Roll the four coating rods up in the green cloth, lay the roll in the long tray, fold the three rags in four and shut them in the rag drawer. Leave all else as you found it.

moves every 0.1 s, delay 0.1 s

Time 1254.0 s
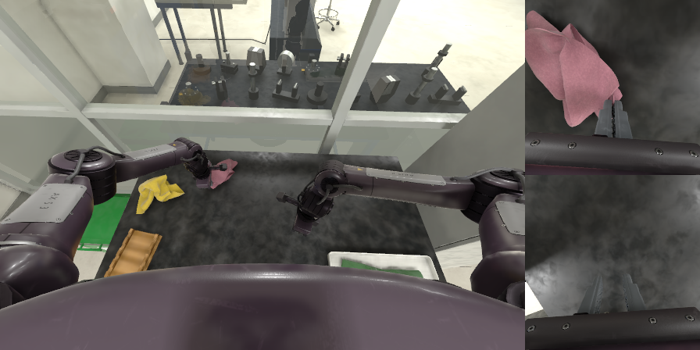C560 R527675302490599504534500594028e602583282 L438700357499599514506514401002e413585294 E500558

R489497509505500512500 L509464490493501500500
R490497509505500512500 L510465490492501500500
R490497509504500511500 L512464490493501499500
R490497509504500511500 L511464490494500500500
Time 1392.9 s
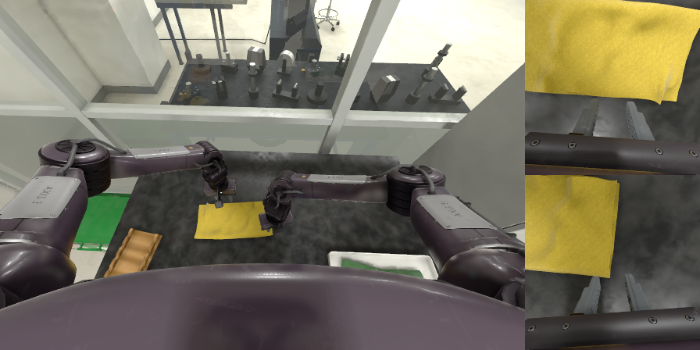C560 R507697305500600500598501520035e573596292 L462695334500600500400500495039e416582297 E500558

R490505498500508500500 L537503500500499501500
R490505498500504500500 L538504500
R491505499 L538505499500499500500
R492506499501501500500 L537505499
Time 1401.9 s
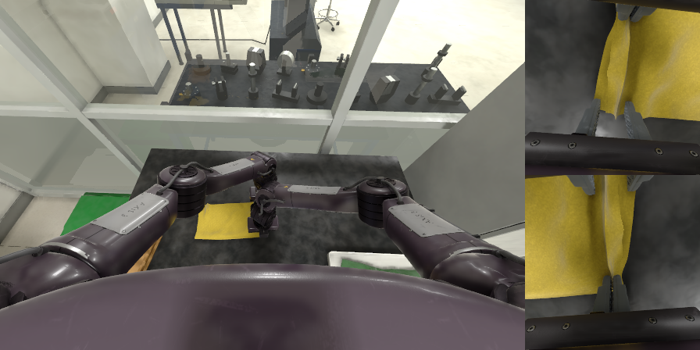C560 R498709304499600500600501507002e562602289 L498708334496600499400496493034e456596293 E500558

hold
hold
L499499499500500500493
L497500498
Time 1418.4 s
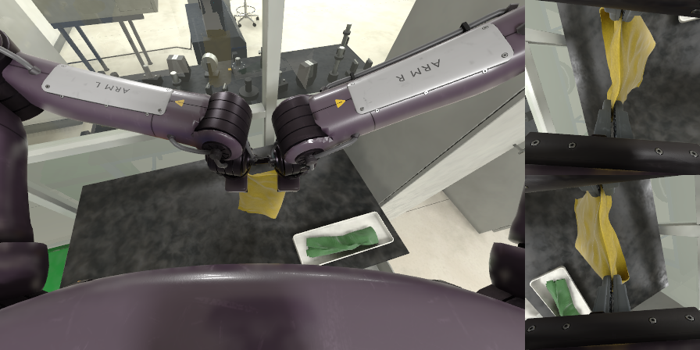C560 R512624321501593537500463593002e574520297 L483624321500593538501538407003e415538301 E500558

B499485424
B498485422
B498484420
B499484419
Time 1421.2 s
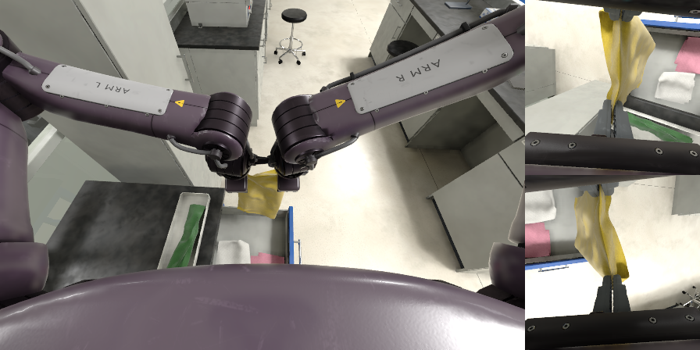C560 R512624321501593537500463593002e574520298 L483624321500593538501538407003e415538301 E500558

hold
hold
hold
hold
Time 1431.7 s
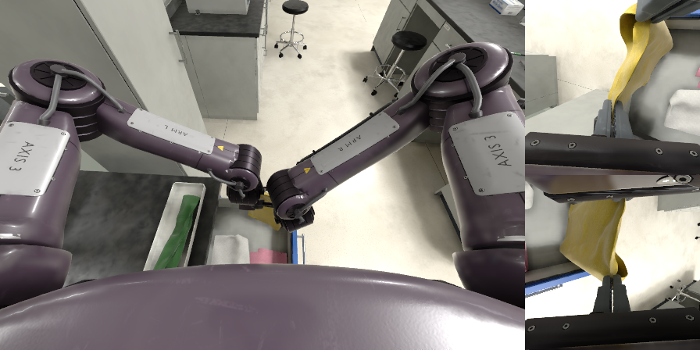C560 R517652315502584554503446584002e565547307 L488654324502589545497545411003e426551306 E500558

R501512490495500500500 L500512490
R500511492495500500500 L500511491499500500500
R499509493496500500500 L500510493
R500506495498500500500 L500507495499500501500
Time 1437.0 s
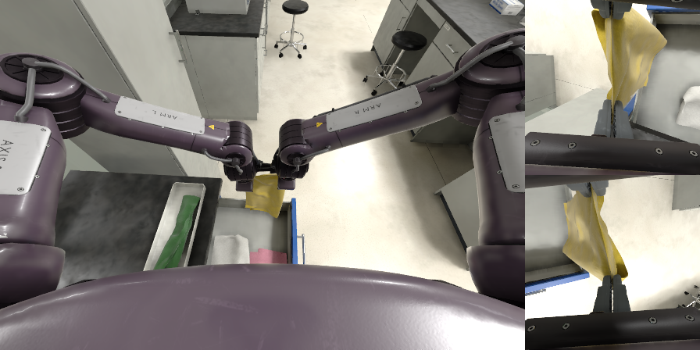C560 R515650337501591542503458591002e574542304 L485651336501591542496542409003e421549305 E500558

R500505489 L501506490
R500503484 L500505485e503502501
R500502481 L500503483
R501502481e497501501 L501502483
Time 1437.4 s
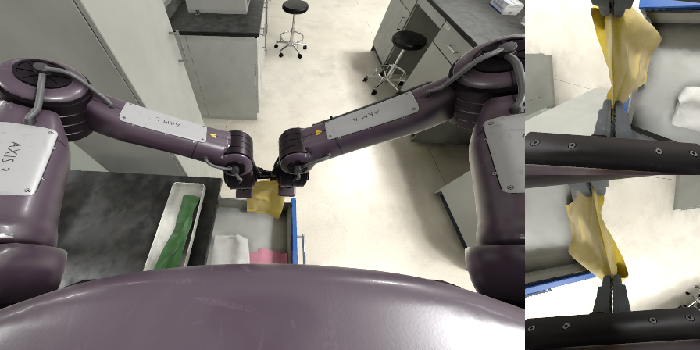C560 R516652332501591542504458591002e574543305 L485654331502591542497542409003e422550305 E500558

R500501482 L501502484
R500501482 L501501485
R500501483 L501501486
R500501483 L501501487
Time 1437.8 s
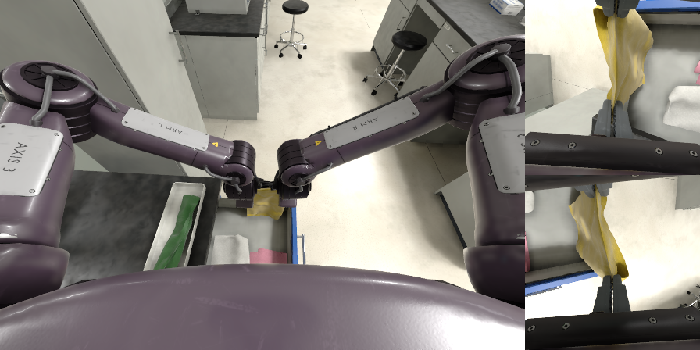C560 R516653324501591542504458590002e573544305 L486655325502591542496542409003e423551305 E500558

R500500483 L501500488
R500500483 L501500487
R500500483 L501501487
R500501483e493501502 L501501488
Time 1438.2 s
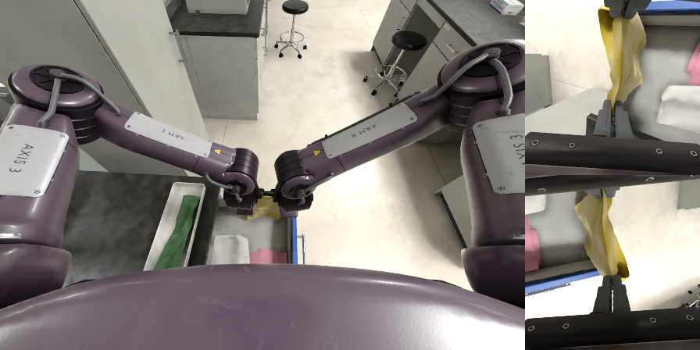C560 R516653317501591542504458591002e572545305 L486656320502591542496542409003e424553306 E500558

R501501483 L501501488
R500501484 L501501488
R500502484 L501502489
R501502485 L501502490
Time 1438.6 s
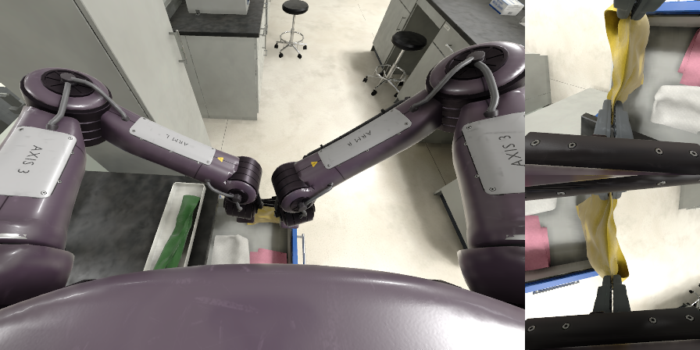C560 R516654310501591542504458590002e569546306 L487657315502591542497542409003e426554306 E500558

R500501487 L501501491
R500501491 L501501494e503500501
R500501494 L501500496e503498501
R500500496
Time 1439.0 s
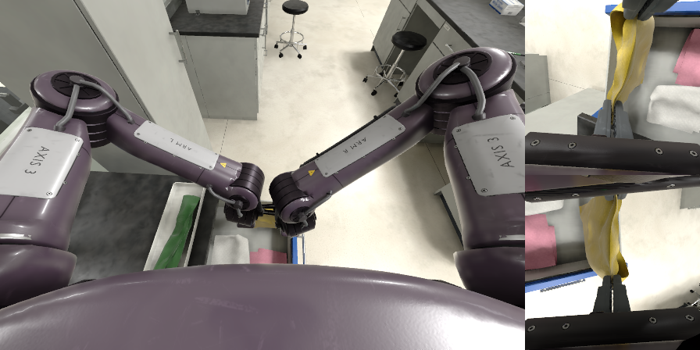C560 R516655306501591542504458590002e567548307 L487658312501591542496542409003e427555307 E500558

hold
L500500499
hold
hold
hold
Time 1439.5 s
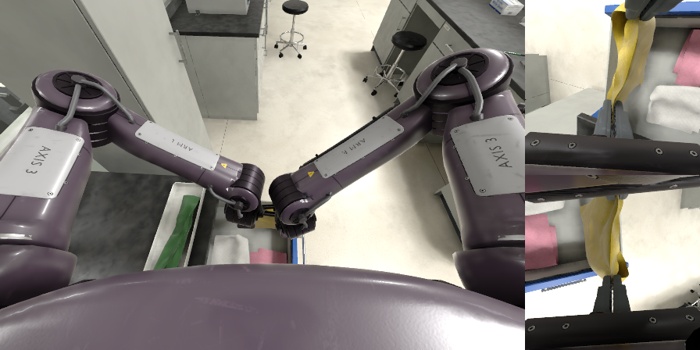C560 R516655305501591542504458591002e567549307 L487658312501591542496542409003e428555307 E500558

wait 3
R500501499499500500500 L500501500
R499503500 L499503500499500500500
R499507500498500500500 L499507501498500500500
R498510501498500500500 L498510503498500500500
R498513501497500500500 L498513503497500500500
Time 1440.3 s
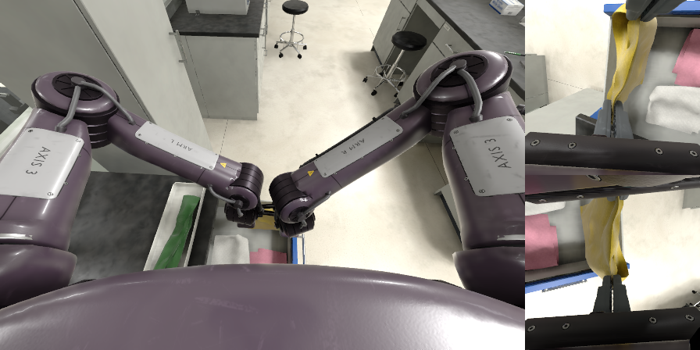C560 R516657306501591541503459591002e567550307 L487660313501591541496541409003e427556307 E500558

R497515500496500500500 L498514502496500500500
R498516499496500500500e501508500 L498515502496500500500
R499515500496500500500e500505500 L499515502496501500500
R498514499496500501500 L499514501497501500500
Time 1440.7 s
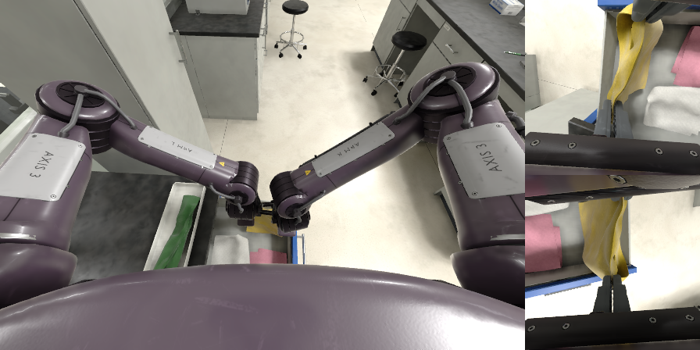C560 R515664306502593536503464593002e567553307 L486666314501593536497536407003e425559306 E500558

R498512498497500501500 L499512500497500500500
R500508498498500500500 L500508499
R500505499e506508500 L500504499499500500500
R500502499499500500500e506508497 L500501499499500500500
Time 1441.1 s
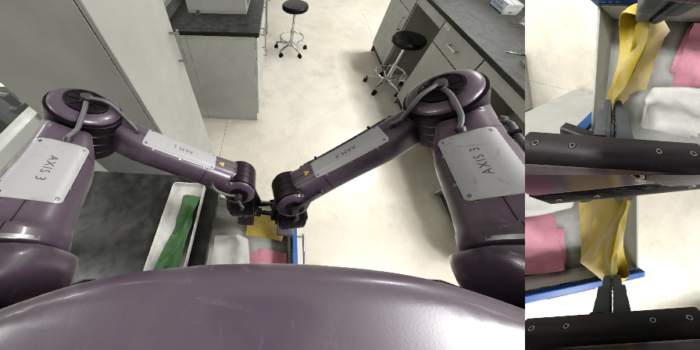C560 R514669306501595531503469595002e568557307 L486671315501595532496532405003e425562305 E500558

hold
hold
hold
hold
hold
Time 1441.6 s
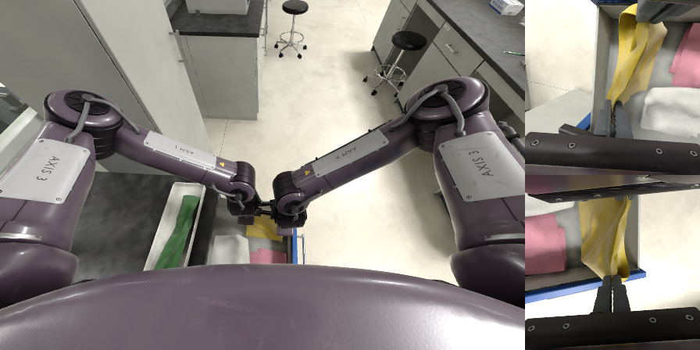C560 R514670306501595531503469595002e569558306 L486672315501595531497531405003e425562305 E500558

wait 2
R500500497 L500500497
R500501494499500500500 L500501494499500500500
R500502489497500500500 L500502489497500500500
R501502485496500500500 L501503485496500500500e503500501
R501503482495500500500 L501504482495500501500e505502501
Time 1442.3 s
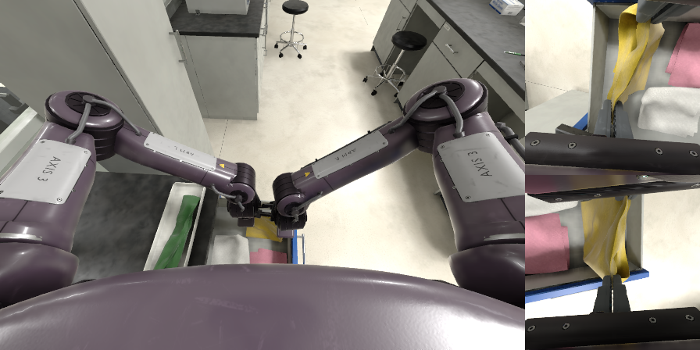C560 R514671304501596529503471596002e569559306 L486673313502596529497529404003e425563305 E500558

R501505480495500500500 L502504481495500501500e503506500
R501506480495501500500 L502505480494500500500e503506499
R501506480494501500500 L501506479494501500500
R501506480494500501500 L501506479494500500500
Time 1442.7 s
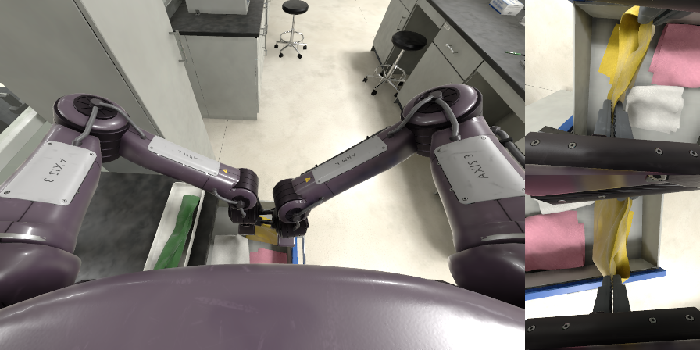C560 R515673295501598520504480598002e569562306 L487675304501598520497520402003e427565306 E500558

R501507480494500501500 L501507480494500500500
R501507480494500500500 L501507481494500500500
R501507480494500500500 L501508480494500501500
R501508481494500500500 L501508481494500501500
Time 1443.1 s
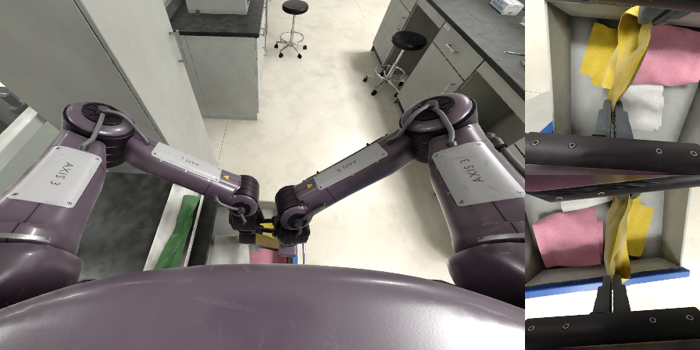C560 R515676288501599512504488599002e570564305 L487678296501599512496512401003e427568305 E500558

R501509481494500500500e508516495 L501508481494500500500
R500509482495500500500e507518494 L500509481495500500500
R501509482495500500500e504512496 L500509481495500500500
R501509483495500501500e502509496 L501509482494500500500
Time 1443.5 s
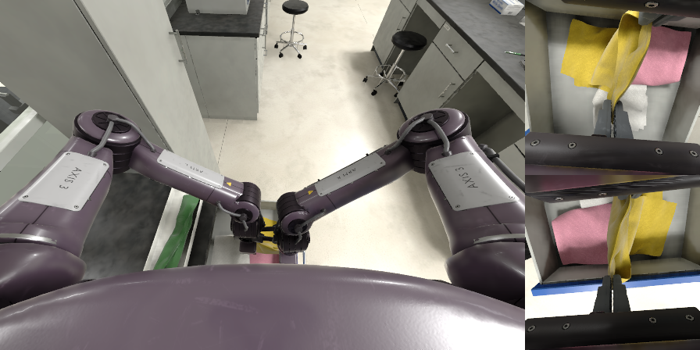C560 R516680279501600504504496600002e573571304 L488682288500600504496504400003e428572304 E500558

R501510483495500501500e501508497 L501510483495500500500
R500510485495500500500 L500510484495500500500
R500508487496500500500 L500508487496500500500
R500505490497500500500 L500505491497500500500
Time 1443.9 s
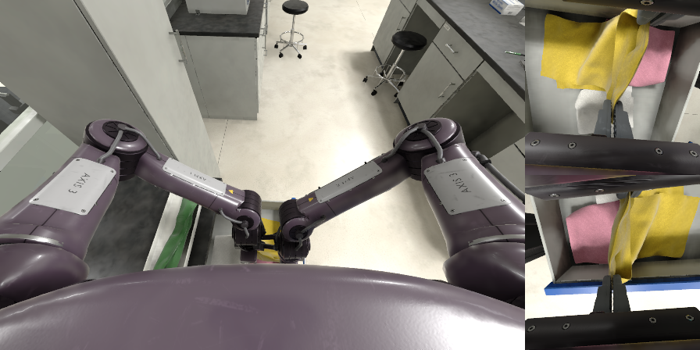C560 R516684273500600496504504600002e573574303 L488686281500600496496496400003e429576303 E500558

R500503494e506507496 L500503494
R500501497499500500500 L500501497499500500500
R500500499 L500500498
hold
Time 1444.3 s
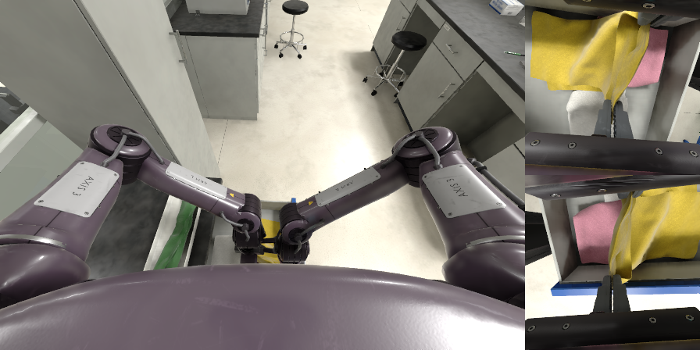C560 R516686270500600493504507600002e574578301 L488689278500600493496493400003e429578303 E500558

hold
hold
hold
R500500500 L500501500
R500502502499500500500 L500502501499500500500
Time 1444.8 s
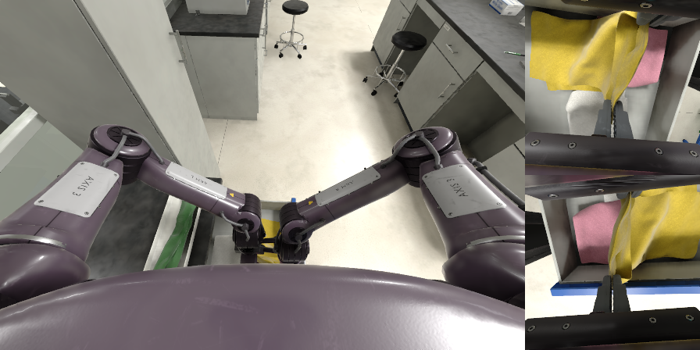C560 R516686270500600493504507600002e574578301 L488689278500600493496493400003e429578303 E500558

R500504505497500500500 L500505502497500500500
R500505508495500501500 L499507505495500500500
R500506510495500501500 L499509506495500500500
R500507511495500500500 L499510507495500500500
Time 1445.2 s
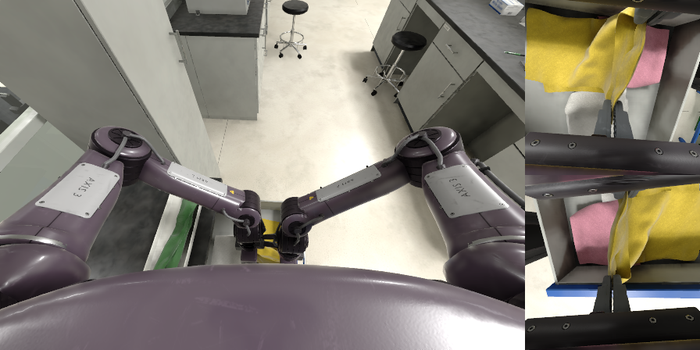C560 R516689273499599488504512599002e575578301 L488691280500599488496488401003e429579303 E500558

R500507511494500500500 L499510507494500500500
R500507511494500500500 L499509507494500500500e507501501
R500507511495500500500 L500508507495500500500e508501501
R500507512496500500500e500506498 L500508508496500500500e506504499
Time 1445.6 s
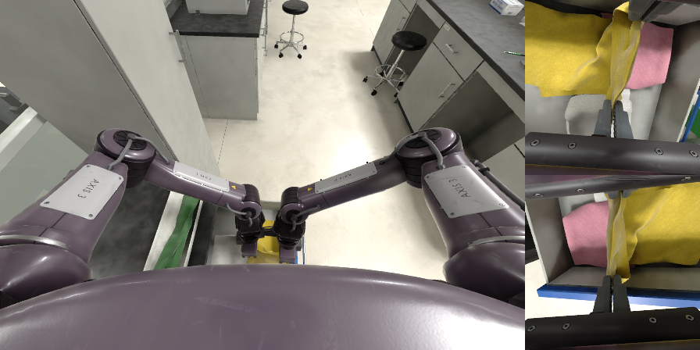C560 R517692278499598479504521598002e575578301 L488696283500598479496479402003e431580302 E500558

R501507512e503509496 L500508508497500500500e504507498
R501507512498500500500e500507497 L499508508e503509497
R500507513 L499508508499500500500e503508497
R500507513498500500500 L500507509498500500500e503510496
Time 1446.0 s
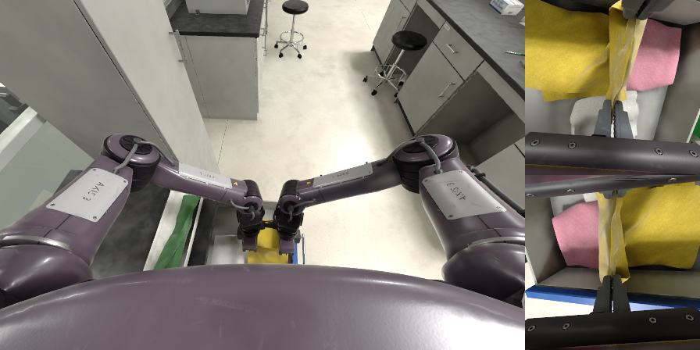C560 R517695284499597475504525597002e575581300 L487700287499597475496475403003e432583301 E500558

R501507512498500500500 L500507509498500500500e506508497
R501507513498500500500 L500507508498500500500e509505499
R500507512 L501507508498500500500
R500507511499500500500 L500507508
